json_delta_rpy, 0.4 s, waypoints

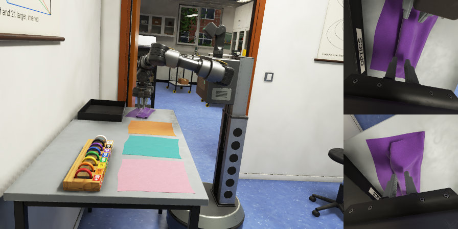R 499 -81 60, 2 15 -99, -99 13 0, 20. L 517 23 59, -2 -15 -99, -99 14 0, 20. Base. Camera 510 1767 464, -11 -96 -25, -99 9 9

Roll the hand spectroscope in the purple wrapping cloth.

{"right": {"position": {"x": 35.3, "y": -23.8, "z": -7.8}, "rotation": {"roll": -6.8, "pitch": 0.8, "yaw": -4.0}, "grip": 0.25}, "left": {"position": {"x": 47.8, "y": 3.6, "z": -4.8}, "rotation": {"roll": 6.5, "pitch": -0.8, "yaw": -3.7}, "grip": 0.25}, "base": {"forward": -0.1, "left": 0.0, "turn_left": 0.0}}
